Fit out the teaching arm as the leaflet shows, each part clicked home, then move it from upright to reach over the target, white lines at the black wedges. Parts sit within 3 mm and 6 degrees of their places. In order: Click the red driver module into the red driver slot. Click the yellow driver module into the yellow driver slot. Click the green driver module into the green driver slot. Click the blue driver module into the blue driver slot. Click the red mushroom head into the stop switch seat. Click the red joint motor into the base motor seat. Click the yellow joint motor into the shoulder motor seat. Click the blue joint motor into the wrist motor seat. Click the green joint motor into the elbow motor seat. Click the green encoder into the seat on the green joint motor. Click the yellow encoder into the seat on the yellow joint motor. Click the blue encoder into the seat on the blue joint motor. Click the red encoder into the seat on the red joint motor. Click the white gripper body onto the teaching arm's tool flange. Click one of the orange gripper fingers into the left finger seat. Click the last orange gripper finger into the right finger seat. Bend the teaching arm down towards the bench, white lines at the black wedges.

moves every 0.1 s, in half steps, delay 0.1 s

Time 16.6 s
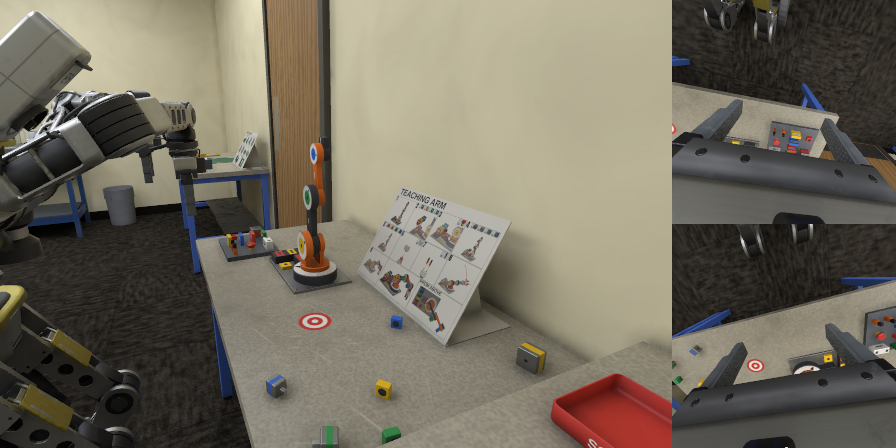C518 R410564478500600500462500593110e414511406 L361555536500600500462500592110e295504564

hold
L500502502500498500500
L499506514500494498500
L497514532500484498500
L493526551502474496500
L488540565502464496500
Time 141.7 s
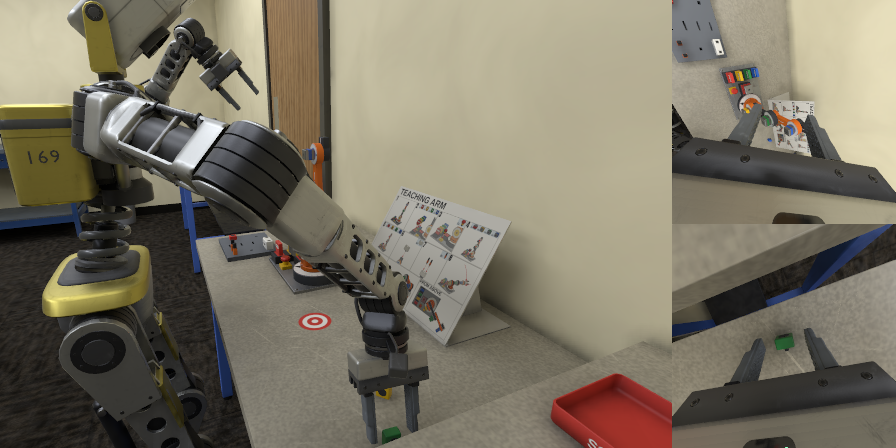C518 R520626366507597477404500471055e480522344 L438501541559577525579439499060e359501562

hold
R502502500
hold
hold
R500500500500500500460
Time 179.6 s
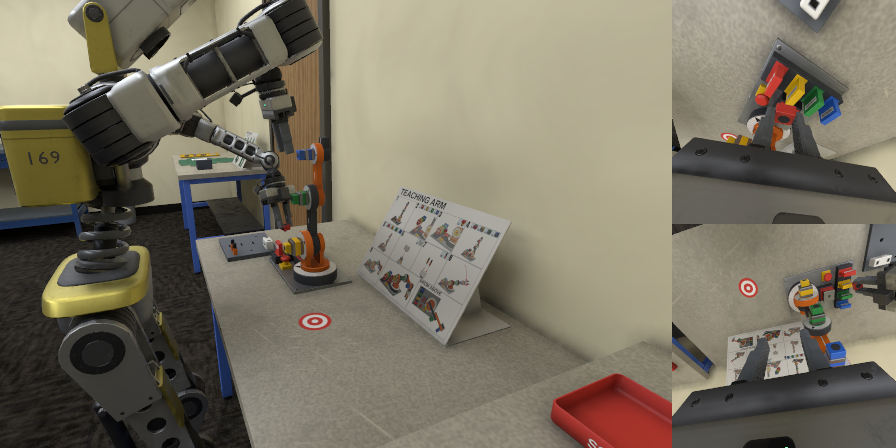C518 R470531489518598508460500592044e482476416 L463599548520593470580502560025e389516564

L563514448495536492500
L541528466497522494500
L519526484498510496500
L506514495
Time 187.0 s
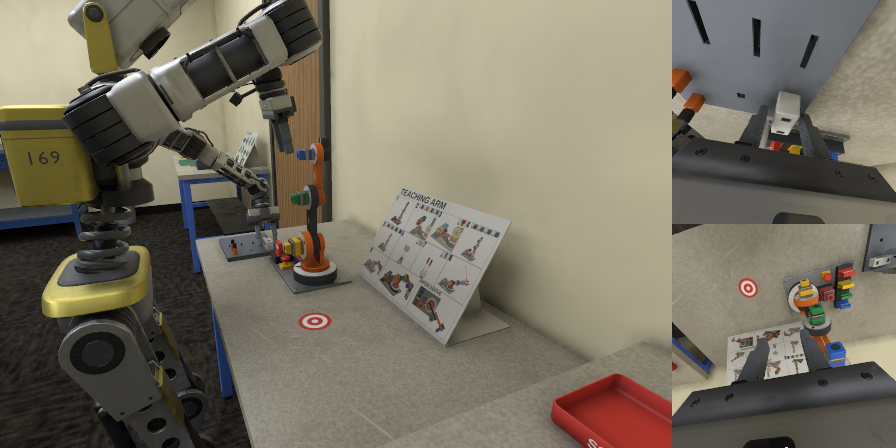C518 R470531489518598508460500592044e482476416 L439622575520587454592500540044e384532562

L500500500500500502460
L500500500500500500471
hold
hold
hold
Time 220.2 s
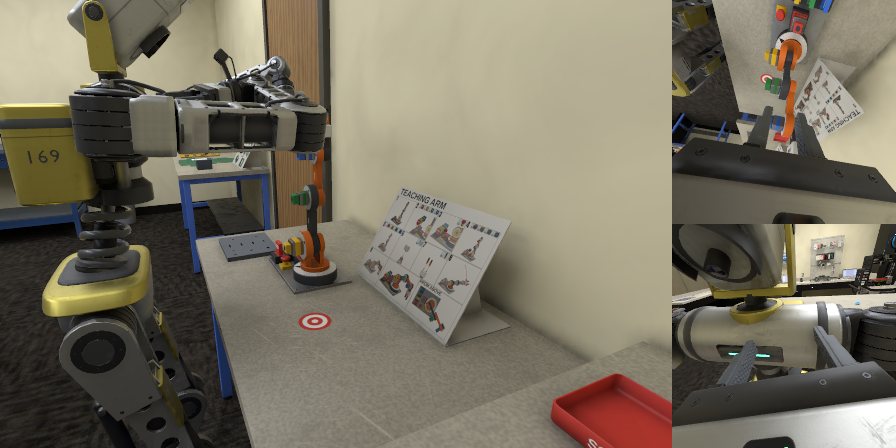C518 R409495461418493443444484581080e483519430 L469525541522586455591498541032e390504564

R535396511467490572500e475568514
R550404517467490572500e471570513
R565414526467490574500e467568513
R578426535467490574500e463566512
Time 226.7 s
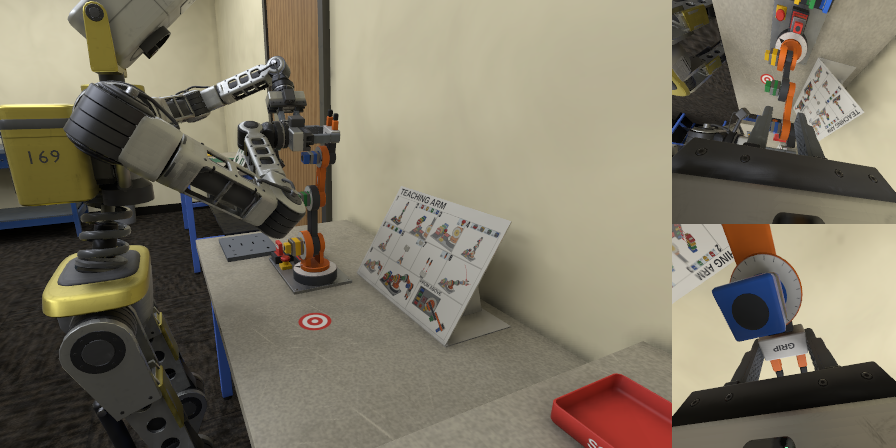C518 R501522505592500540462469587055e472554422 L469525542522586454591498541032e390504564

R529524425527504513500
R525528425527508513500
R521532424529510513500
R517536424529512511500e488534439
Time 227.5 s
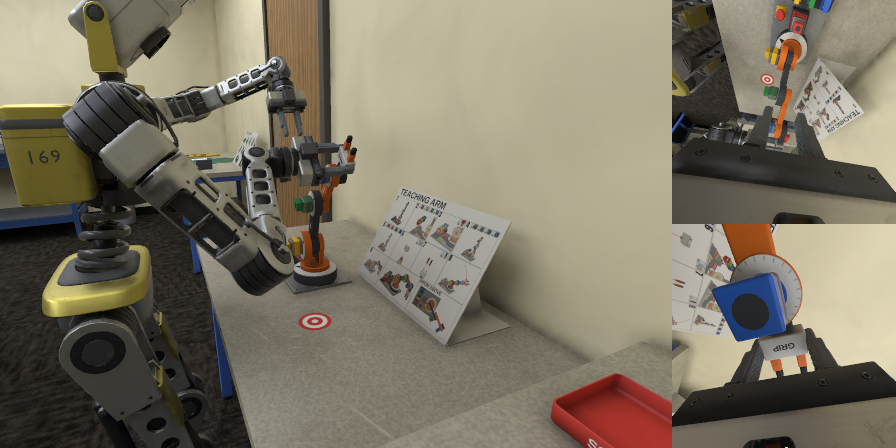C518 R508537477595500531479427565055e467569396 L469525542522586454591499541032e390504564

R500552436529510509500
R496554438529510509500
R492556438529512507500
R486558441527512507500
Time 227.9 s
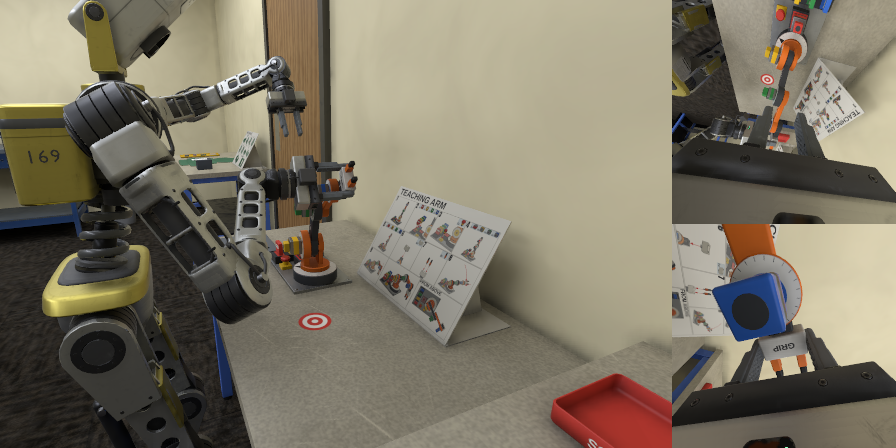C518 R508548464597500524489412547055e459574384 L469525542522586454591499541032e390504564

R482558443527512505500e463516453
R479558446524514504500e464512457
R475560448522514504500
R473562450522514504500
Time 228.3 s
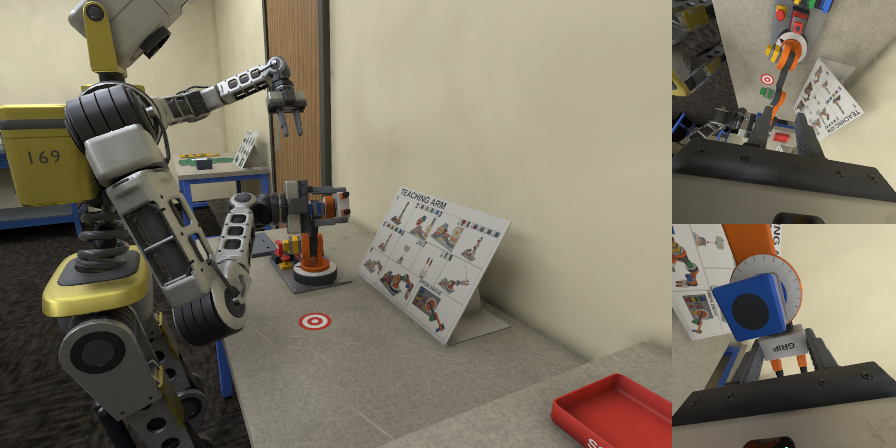C518 R504559453599500514496404529055e450577376 L469525542522586455591498541032e390504564

R469562455522514502500
R468564459522514502500
R462564462522516502500
R456560466520516500500
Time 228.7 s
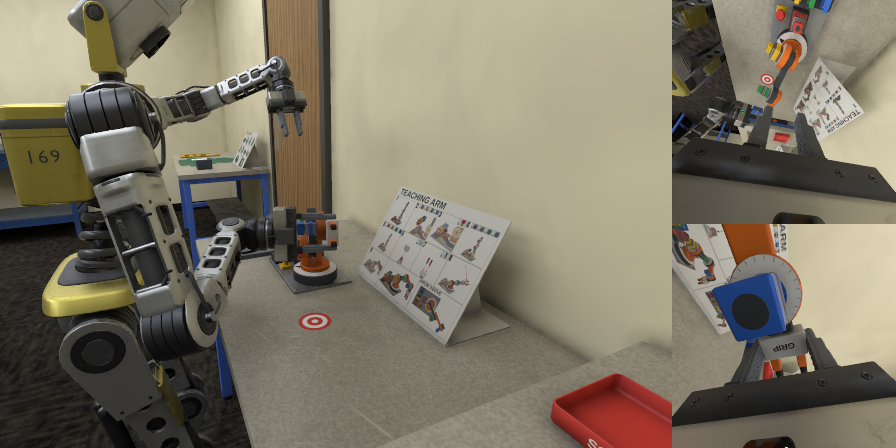C518 R498572445600500504500401511055e441580371 L469525541522586455591499541032e390504564

R453550474520518500500e468510505
R450538483524518498500e486508517
R459526490530516497500e498506520
R476520496534510497500e508502517
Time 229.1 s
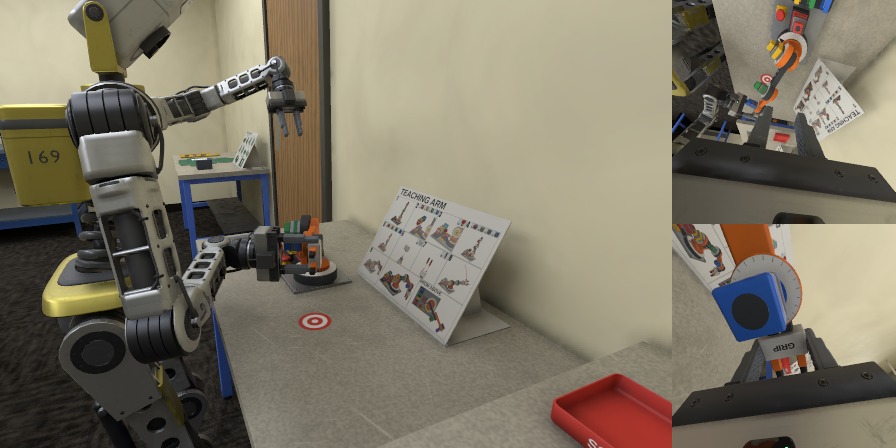C518 R488581442600500491499400493055e436582374 L469525542522586455591499541032e390504564

R488518501536504496500e511500509
R494520503538502496500e503500508
R498518504540500494500
R499518506540500494500
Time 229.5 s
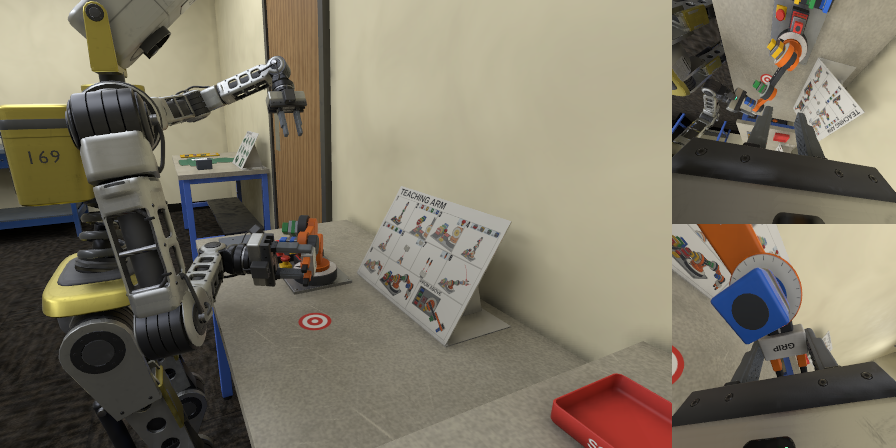C518 R487585442599500489496406467055e437582376 L469525542522586455591498541032e390504564

R499518506538500494500e497502508
R499516508538500494500e505502510
R501516510538500494500e503502512
R501514510540500494500e495502513
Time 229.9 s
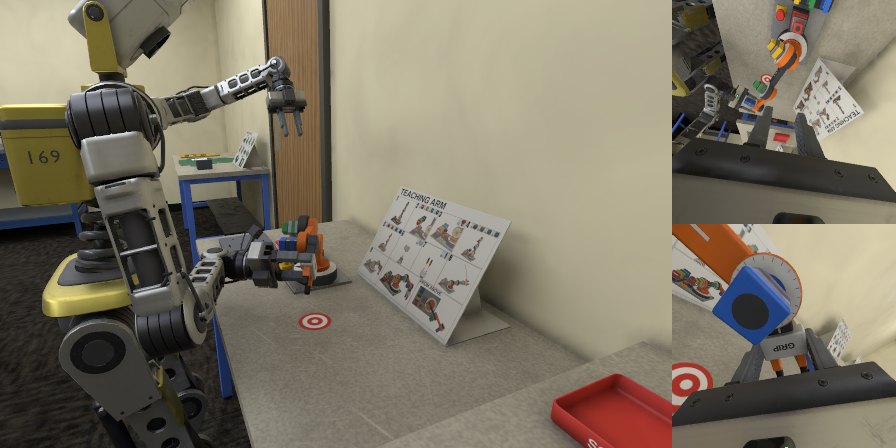C518 R487589444599500489494418443055e437582379 L469525542522586455591499541032e390504564

R501514512540500494500e493502513
R501512512540500494500e493504515
R501510514540500494500e494504517
R501510514540500494500e502502518
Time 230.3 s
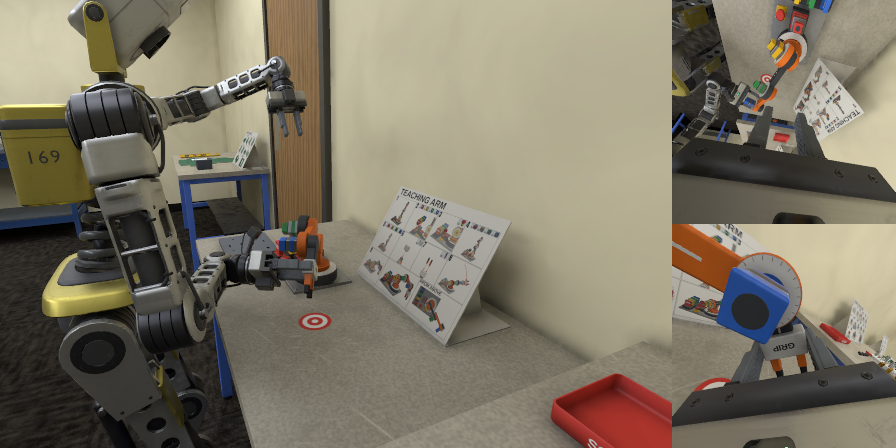C518 R487592447599500489492437423055e436583382 L469525542522586455591499541032e390504564

R502508516540500494500e506500520
R502506516540500494500e502500520
R502506516540500494500e498500520
R502504518540500494500e502500520
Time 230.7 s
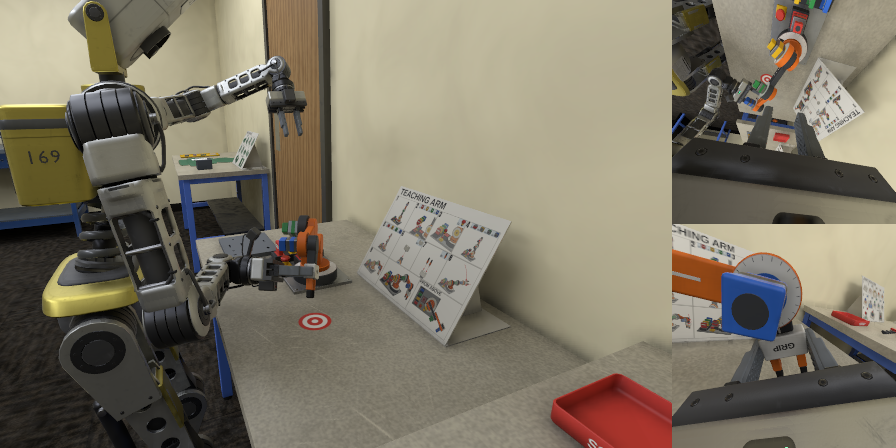C518 R488594451599500489490460409055e436583385 L469525541522586455591498541032e390504564

R502502518540500494500e506500522
R502502518540500494500e502500522
R502500518538500494500e498500520
R502498516534500495500e498500516
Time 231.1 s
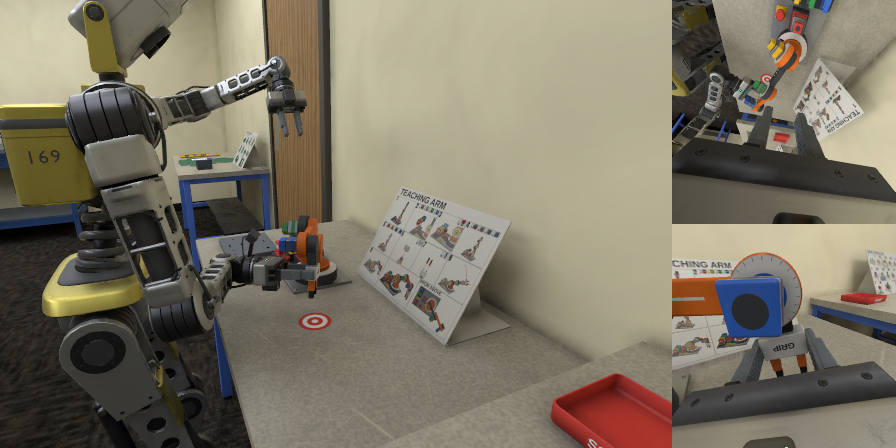C518 R488596455599500489489485402055e437583390 L469525542522586455591499541032e390504564

R501496512528500495500
R501496508522502498500
R500496504514502499500
hold
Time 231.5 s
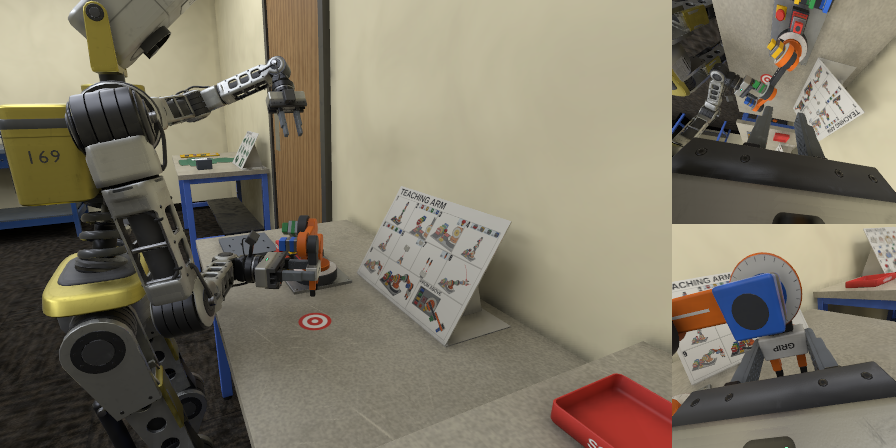C518 R488596457599500489489499401055e436583392 L469525542522586455591499541032e390504564

R500496500
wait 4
R500492498
hold
hold
hold
R500500500500500500500
hold
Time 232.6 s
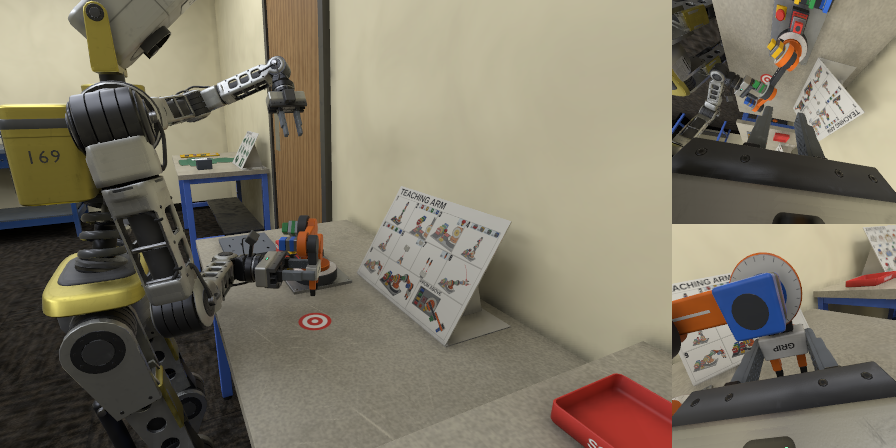C518 R488595457599500489489499401055e436583392 L469525542522586455591499541032e390504564

hold
hold
R498500500500500500523
hold
hold
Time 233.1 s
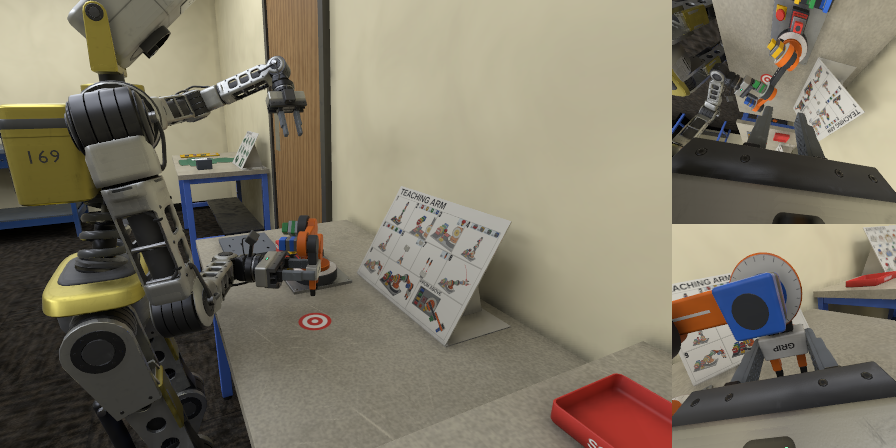C518 R488595457599500489489499401075e436583392 L469525541522586455591498541032e390504564

R500502498
R500502498502500500500e508500499
R500502500504500500500e526494503
Re541490508
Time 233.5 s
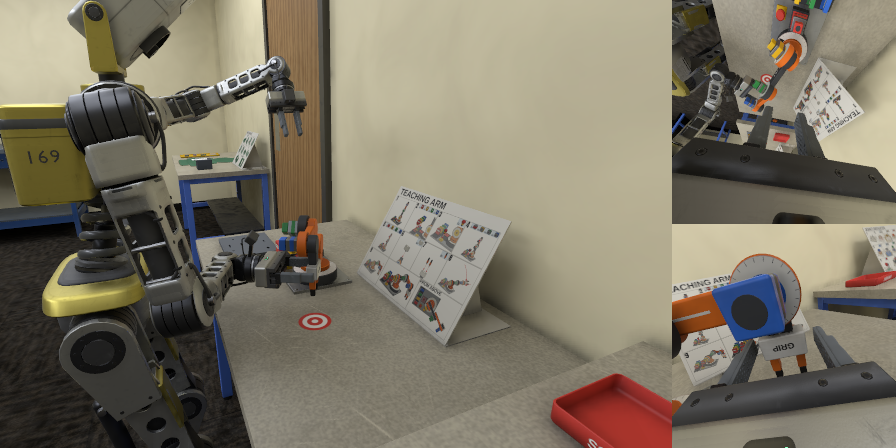C518 R488595457599500489489500401078e438583392 L469525541522586455591498541032e390504564

Re545486510
R498500500e541486510
R480496502e525490514
R458494504e501500514
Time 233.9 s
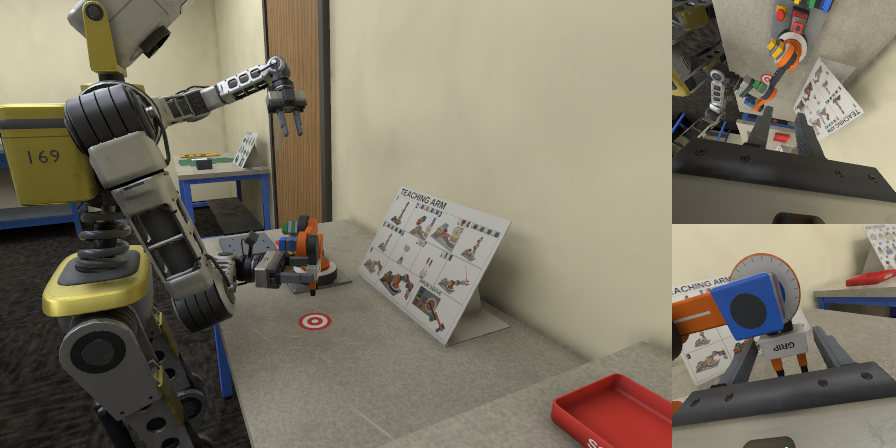C518 R488595457599500489489501401078e447580394 L469525541522586455591498541032e390504564

R436496506e476508516
R426498507e455512514
R446498507e461510510
R478500504
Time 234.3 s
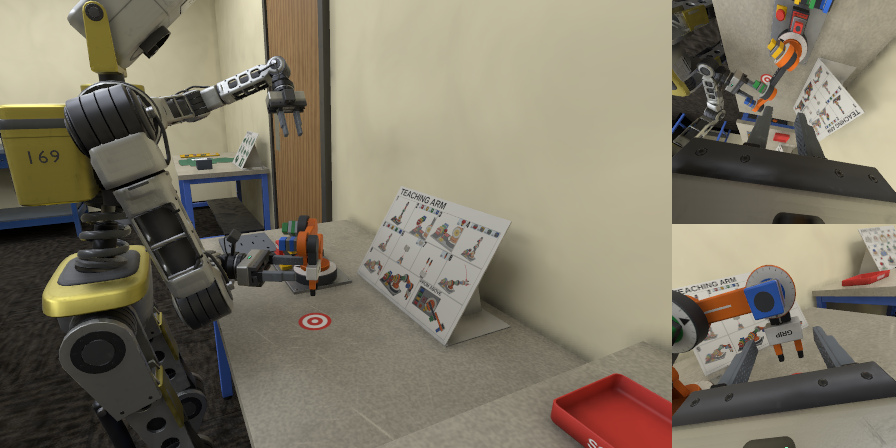C518 R474595458599500489489501401078e440582397 L469525541522586455591498541032e390504564

hold
hold
hold
hold
hold
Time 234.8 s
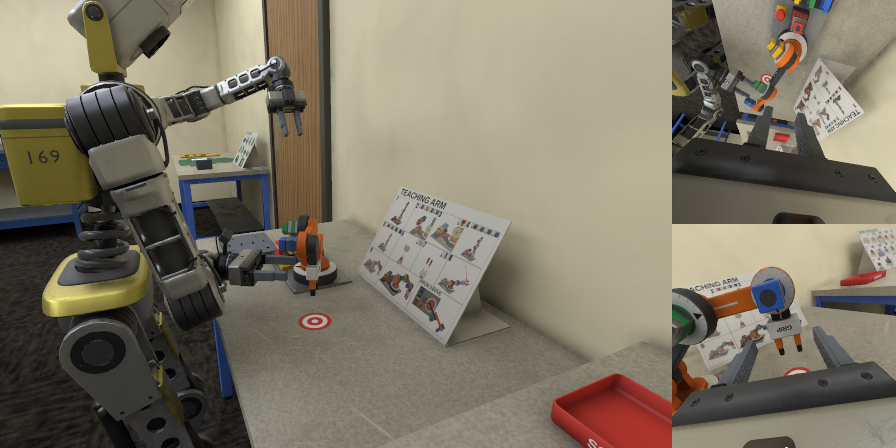C518 R473595458599500489489501401078e439582397 L469525541522586455591498541032e390504564

R500502500
R500504500
hold
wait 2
B496500500
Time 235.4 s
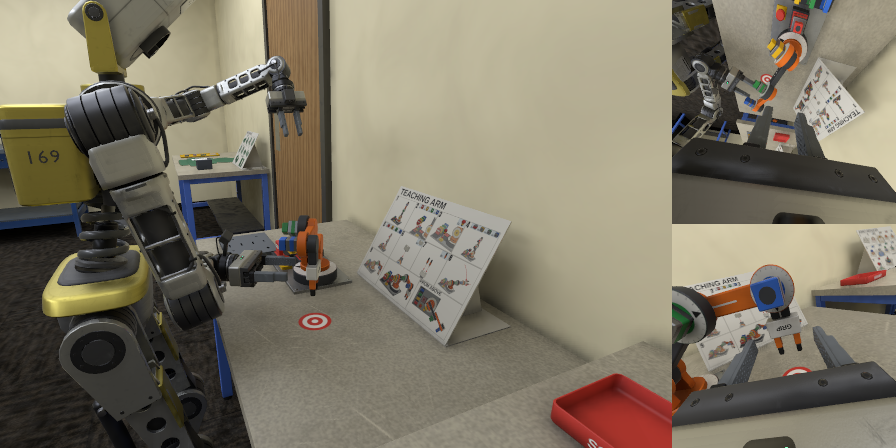C518 R473595458599500489489501401078e439582397 L469525541522586455591498541032e390504564

B483500500
B467500500
B455500500
B451500499
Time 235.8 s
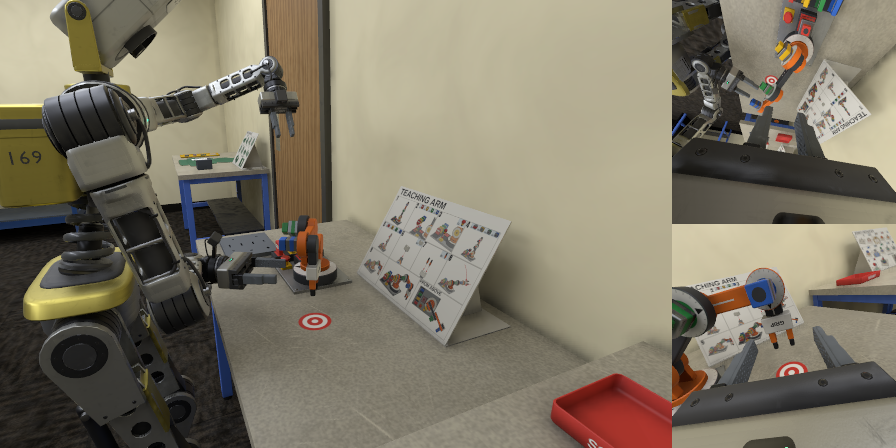C518 R462595454599500489489501401078e428582392 L458525537522586455591499541032e379504559

B457500499
B470500500
B487500500
hold
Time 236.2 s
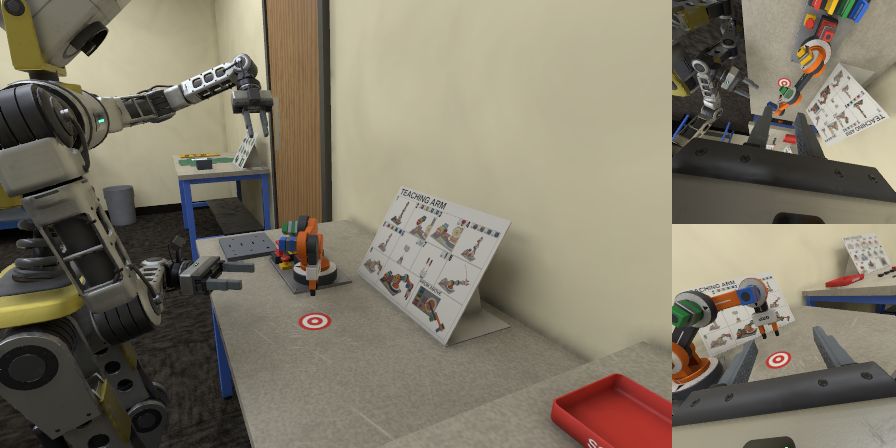C518 R449595448599500489489501401078e415582386 L445524531522586455591498541032e366504554

hold
hold
hold
hold
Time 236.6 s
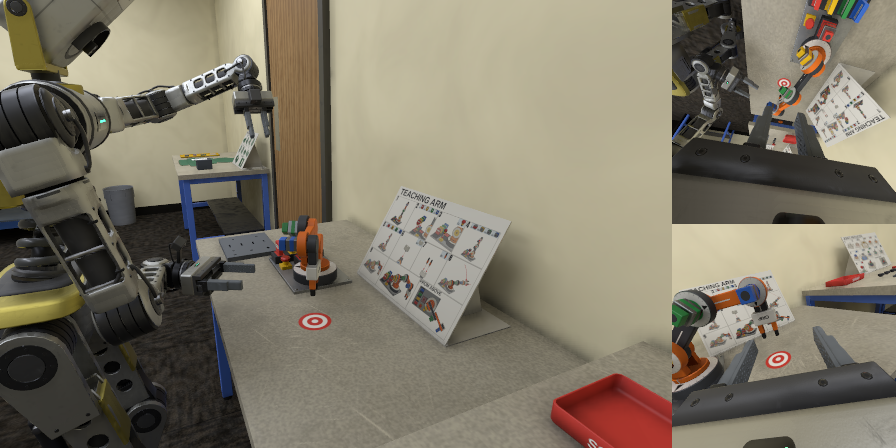C518 R450595448599500489489501401078e416582387 L446525531522586455591498541032e367504554

hold
hold
hold
hold
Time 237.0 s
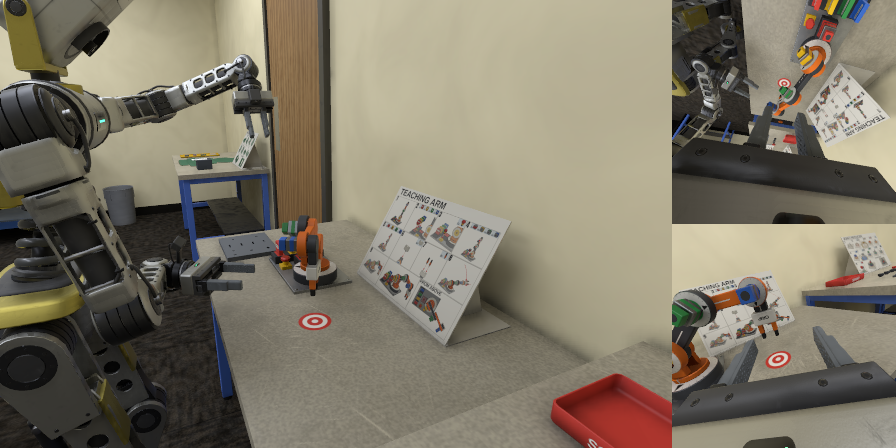C518 R450595448599500489489501401078e416582387 L446525531522586455591498541032e367504554

hold
hold
hold
hold
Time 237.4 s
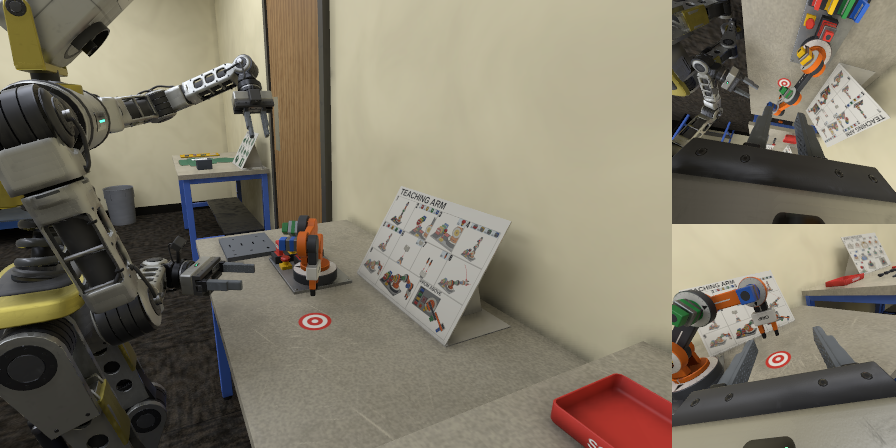C518 R450595448599500489489501401078e416582387 L446525531522586455591498541032e367504554

done
